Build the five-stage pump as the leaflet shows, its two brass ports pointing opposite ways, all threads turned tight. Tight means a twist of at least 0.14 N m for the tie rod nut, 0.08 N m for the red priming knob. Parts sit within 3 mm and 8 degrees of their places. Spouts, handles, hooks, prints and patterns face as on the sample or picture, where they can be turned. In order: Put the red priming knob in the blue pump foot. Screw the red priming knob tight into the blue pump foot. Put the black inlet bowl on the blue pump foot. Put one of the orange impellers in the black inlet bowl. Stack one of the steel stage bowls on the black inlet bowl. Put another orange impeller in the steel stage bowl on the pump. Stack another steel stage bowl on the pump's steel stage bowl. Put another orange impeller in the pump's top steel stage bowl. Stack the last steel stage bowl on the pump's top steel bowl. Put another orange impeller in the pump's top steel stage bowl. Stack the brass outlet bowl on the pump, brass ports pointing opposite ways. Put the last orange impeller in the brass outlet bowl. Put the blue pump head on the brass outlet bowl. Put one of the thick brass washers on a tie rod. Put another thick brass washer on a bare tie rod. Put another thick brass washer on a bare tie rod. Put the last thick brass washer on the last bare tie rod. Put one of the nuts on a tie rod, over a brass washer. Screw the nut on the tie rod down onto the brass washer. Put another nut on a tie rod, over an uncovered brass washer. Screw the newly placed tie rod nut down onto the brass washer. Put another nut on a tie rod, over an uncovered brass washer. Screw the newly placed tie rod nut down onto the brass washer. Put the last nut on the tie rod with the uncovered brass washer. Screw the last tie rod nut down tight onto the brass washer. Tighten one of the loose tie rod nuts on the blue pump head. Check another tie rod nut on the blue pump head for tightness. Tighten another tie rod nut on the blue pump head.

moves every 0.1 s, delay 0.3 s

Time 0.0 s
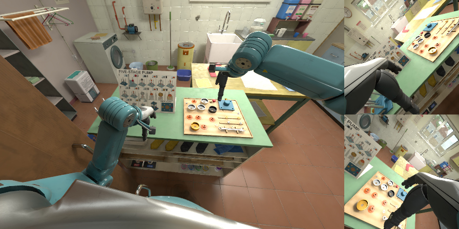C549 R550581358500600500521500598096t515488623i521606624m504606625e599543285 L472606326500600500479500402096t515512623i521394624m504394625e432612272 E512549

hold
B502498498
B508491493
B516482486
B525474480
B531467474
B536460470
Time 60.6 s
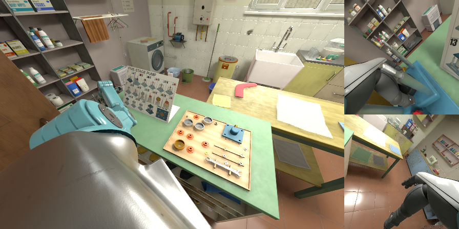C545 R631582192500600500592500539096t515488623i521606624m504606625e573541120 L384635408500600499587500450066t515494624i524413625m506413625e445593335 E553545

L500445500t500490500i500510500m500511500
L502445500t499491500i500505500m500505500
L511454496500501500500t499497500i500504500m500505500
L524466491500503500500t500497500
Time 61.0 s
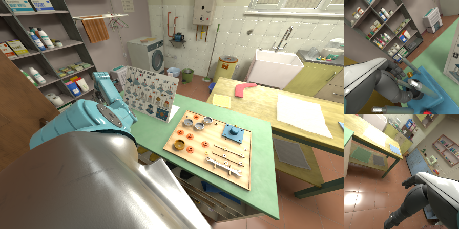C545 R631582192500600500592500539096t515488623i521606624m504606625e573541120 L384620407500600499587500450042t516482624i524426625m506425626e445590337 E553545

L538487486500504500500t500498499i499503499m500503499
L547505483500505499500t500498500i500501500m500501500e526526484
L552514482499506499500
L552515481499506500500
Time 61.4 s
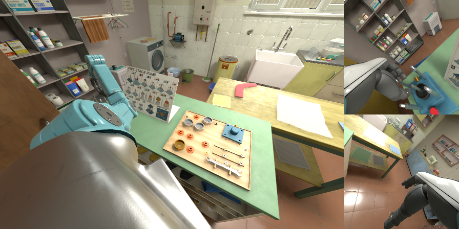C545 R631581192500600500592500539096t515488623i521606624m504606625e573541120 L389600406499600500586500449028t515475625i524432625m506432626e447586341 E553545

L552515480499506500500
L553516480499506499500
L553516481499506499500
L552516481500506500500
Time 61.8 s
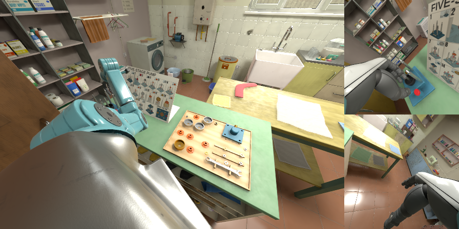C545 R631582192500600499592500539096t515488623i521606624m504606625e573541120 L410603398499600500582501442025t515473624i524433625m506433626e459597333 E553545

L552515481500506500500
L552514481499506499500
L552514481499506499500
L551514481500506499500e522509467
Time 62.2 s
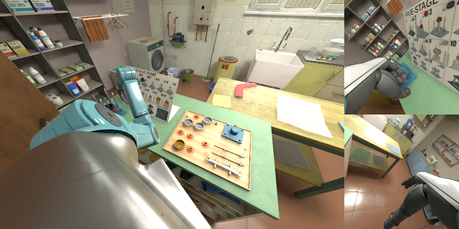C545 R631582192500600499592500539096t515488623i521606624m504606625e573541120 L432610390499600500576501435025t515473625i524433625m506433626e472606321 E553545

L551514481500506500500e512509467
L551514481500506500500e497511470
L552514481499506499500e487511475
L552515481499506499500e483509481
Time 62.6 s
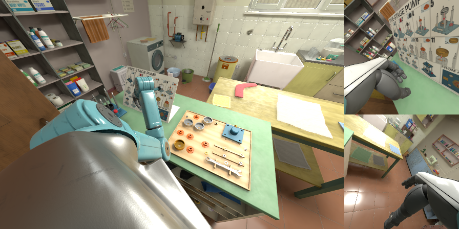C545 R631582192500600499592500539096t515488623i521606624m504606625e573541120 L454615382500600500570500429025t515473625i524433625m506433626e483610307 E553545

L552514481500506499500e482507487
L551515481500506499500e488505490
L551514481499506499500e494502494
L551514481499506500500e498501498
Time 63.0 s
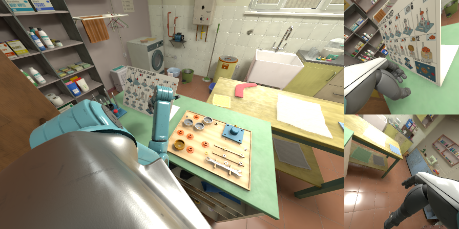C545 R631581193500600500592500539096t515488623i521606624m504606625e573541120 L476621374499600500564500423025t515473625i524433625m506433626e480614296 E553545

L549516482500506500500e501500498
L544519484500505499500e502500498
L528521489499503499500e496501500
L512521496e493502499
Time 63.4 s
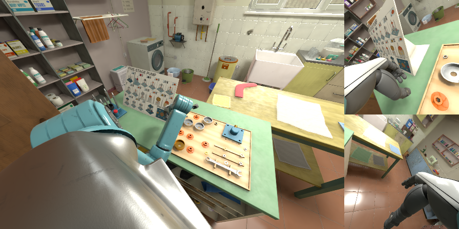C545 R631582193500600500592500539096t515488623i521606624m504606625e573541120 L498627366499600500557500418025t515473625i524433625m506433626e477616293 E553545

L503514500500501499500
hold
hold
hold
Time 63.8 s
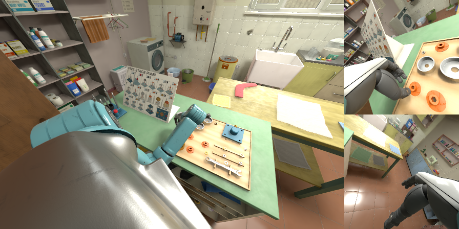C545 R631582193500600500592500539096t515488623i521606624m504606625e573541120 L511636361499600500553500415025t515473625i524433625m506433626e476616293 E553545

hold
hold
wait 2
L502499501e494500508
L503498501501500499500e485499519
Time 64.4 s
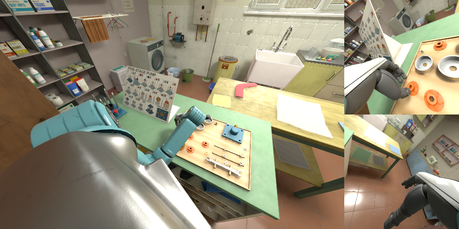C545 R631582192500600500592500539096t515488623i521606624m504606625e573541120 L511637361500600500552500415025t515473625i524433625m506433626e475616292 E553545

L502499501e477497527
L499501500500500500500e476495528
L497502499499500501500e481495522
L497501499e489497512
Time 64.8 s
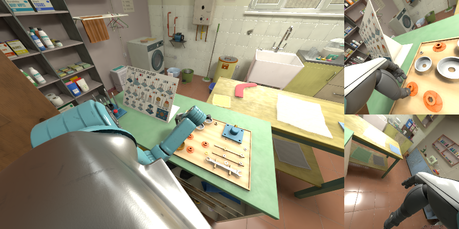C545 R631582192500600500592500539096t515488623i521606624m504606625e573541120 L512636361501600501552500415025t515473625i524433625m506433626e472616296 E553545

hold
L500500500
hold
hold
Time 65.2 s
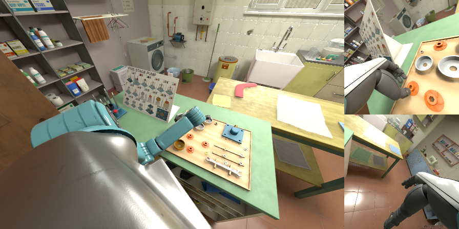C545 R631582192500600500592500539096t515488623i521606624m504606625e573541120 L511637361500600500552500415025t515473625i524433625m506433626e465614305 E553545

L500509500500501500500
L500519500500502500500
L500521500
L500517500500501500500
L500510500
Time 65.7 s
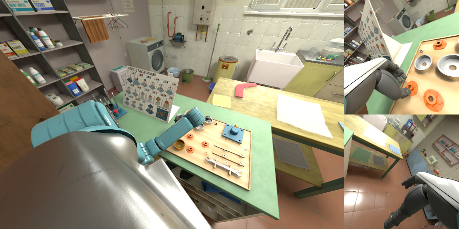C545 R631582192500600500592500539096t515488623i521606624m504606625e573541120 L511639361500600500551500414025t515473625i524433625m506433626e464614304 E553545

hold
hold
L500500500
hold
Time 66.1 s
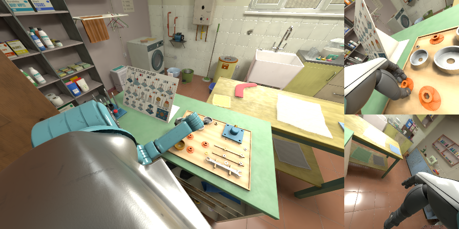C545 R631582192500600500592500539096t515488623i521606624m504606625e573541120 L511645361500600500550500413025t515473625i524433625m506433626e463615302 E553545

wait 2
Lt500495500i500505500m500505500
hold
Lt500495500i500505500m500506500
Lt500497499m500502499
Lt501491498i499504499m500504498
Lt501486496i498506498m500506497
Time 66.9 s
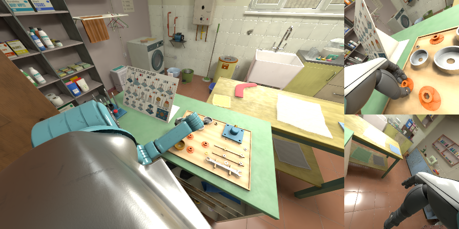C545 R631582192500600500592500539096t515488623i521606624m504606625e573541120 L511645361500600500550500413018t515470625i524436626m506437626e463615302 E553545

Lt501485495i498507497m500507497
Lt501485495i499508497m500508497
hold
hold
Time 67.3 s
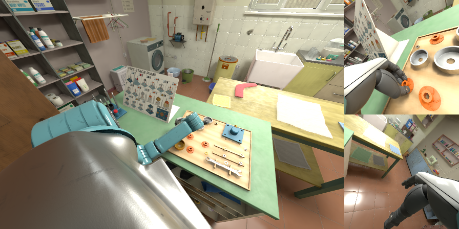C545 R631582192500600500592500539096t515488623i521606624m504606625e573541120 L511645361500600500550500413014t515468624i524439625m506438625e463615302 E553545

L500488500
L499475501
L492464504500499500500e505498507
L482460507500498500500e512500498
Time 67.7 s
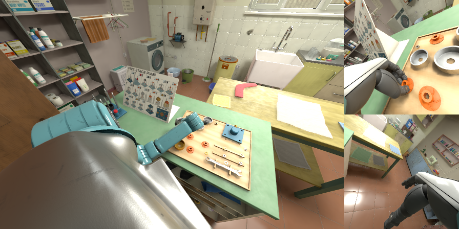C545 R631582192500600500592500539096t515488623i521606624m504606625e573541120 L511645361500600500550500413013t515467624i524439625m507439625e463615302 E553545

L467467512500496500500e506502493
L454480516499494500500e493501496
L448487519500494501500e484500502
L448487520500494501500e484499504
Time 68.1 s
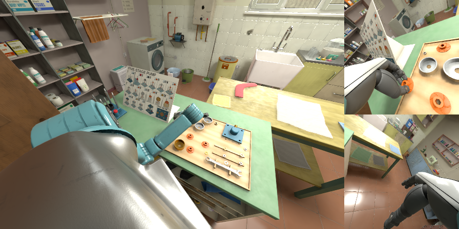C545 R631582192500600500592500539096t515488623i521606624m504606625e573541119 L507632363500600500551500414013t515467624i524439625m507439625e465615303 E553545

L449486520500494501500e488499505
L450486519500494500500e495499504
L449487519501493500500e500499504
L449487519501493501500e502497507
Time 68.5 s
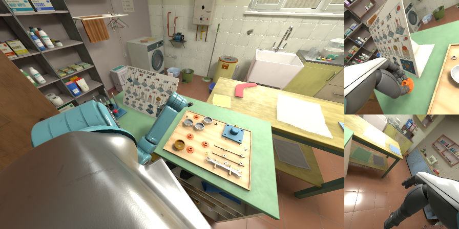C545 R631582192500600500592500539096t515488623i521606624m504606625e573541119 L487624370500600499558499419013t515467624i524439625m507439625e461615303 E553545

L449487519500494501500e506495511
L449486519500494501500e512494515
L449487519500493501500e513492520
L449487519500493501500e500490523
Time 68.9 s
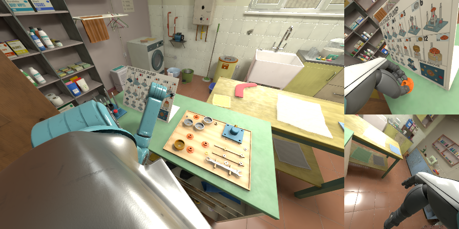C545 R631581192500600500592500539096t515488623i521606624m504606625e573541120 L465619378501600500566499425013t515467624i524439625m507439625e460614305 E553545

L449487520501494501500
L448486520501494501500
L449486520500494501500
L449486519500494500500
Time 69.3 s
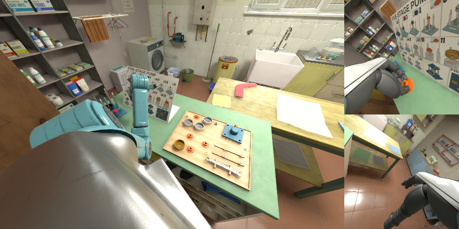C545 R631582192500600500592500539096t515488623i521606624m504606625e573541120 L443613386501600499572499431013t515467624i524439625m507439625e463611314 E553545

L449486519501493500500
L449486519501493501500
L449486519500494501500
L449486519500494501500
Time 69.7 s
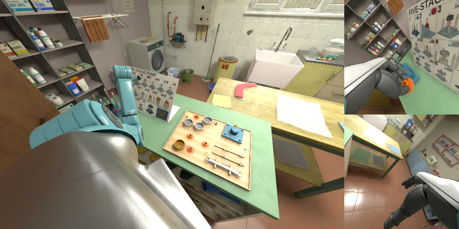C545 R631582192500600500592500539096t515488623i521606624m504606625e573541120 L422607394501600499578499438013t515467624i524439625m507439625e454604324 E553545

L451487519501494501500
L455490517501494501500
L468499512
L482508507501498500500
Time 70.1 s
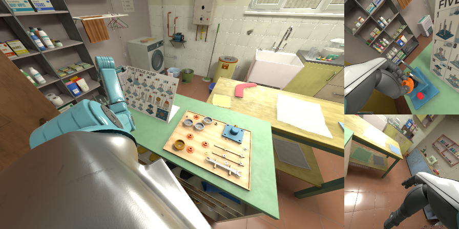C545 R631582192500600500592500539096t515488623i521606624m504606625e573541120 L400602402500600499584499445013t515467624i524439625m507439625e443593334 E553545

L493509503
hold
L500501500500500501500
hold
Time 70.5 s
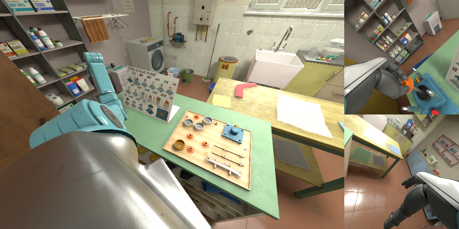C545 R631582192500600500592500539096t515488623i521606624m504606625e573541120 L386601408501600499587499450013t515467624i524439625m507439625e437585338 E553545

hold
hold
hold
L500510499
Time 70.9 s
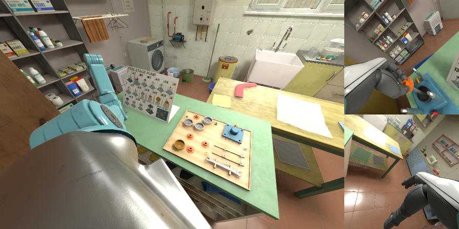C545 R631582192500600500592500539096t515488623i521606624m504606625e573541120 L385602408500600500587500451013t515467624i524439625m507439625e437585338 E553545

L499520499
L499523499
L500519500
L500514500
L500511499
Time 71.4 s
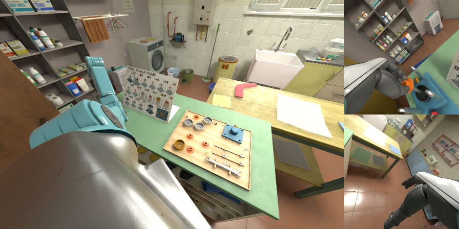C545 R631582193500600500592500539096t515488623i521606624m504606625e573541120 L385606408500600500587500451013t515467624i524439625m507439625e437587337 E553545

L500513499
L500517500
L500523500
L500526500
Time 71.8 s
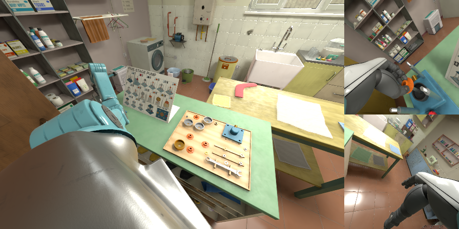C545 R631582193500600500592500539096t515488623i521606624m504606625e573541120 L385612407500600500587500451013t515467624i524439625m507439625e438589335 E553545

L500528500
L500527500
L500526500
L500521500
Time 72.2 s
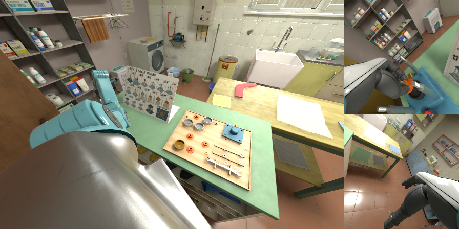C545 R631582193500600500592500539096t515488623i521606624m504606625e573541120 L385621407500600500587500451013t515467624i524439625m507439625e439592333 E553545

L500513500
hold
hold
hold
